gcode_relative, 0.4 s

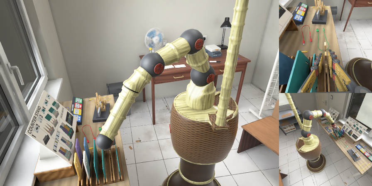R 585 115 15, 15 -70 -70, -98 -22 1, 17. Base. Camera 325 1002 871, 5 -86 -51, -100 -3 -6

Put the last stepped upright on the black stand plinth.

G91 G1 X1.0 Y-4.1 Z-5.9
